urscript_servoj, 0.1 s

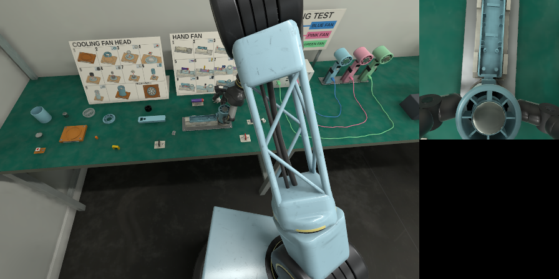R joints -41 40 -33 109 57 51 -45, 642 266 67, -7 34 -94, 96 28 2, 50, tips 0 -39 164, 30 95 176, 0 35 161, -30 95 176. Torso joints 457. Camera 9 216 796, 54 10 -83, 18 -98 0
servoj([-0.7152, 0.7004, -0.5701, 1.9056, 0.9925, 0.8947, -0.7781])
rq_move(171)
set_thumb([0.000, -0.039, 0.164])
set_index([0.030, 0.095, 0.176])
set_middle([0.000, 0.035, 0.161])
set_ring([-0.030, 0.095, 0.176])
set_torso([0.457])

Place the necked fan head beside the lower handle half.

servoj([-0.7244, 0.6986, -0.5729, 1.9121, 1.0001, 0.8748, -0.7663])
rq_move(196)
set_thumb([0.000, -0.035, 0.163])
set_index([0.030, 0.094, 0.176])
set_middle([0.000, 0.029, 0.160])
set_ring([-0.030, 0.094, 0.176])
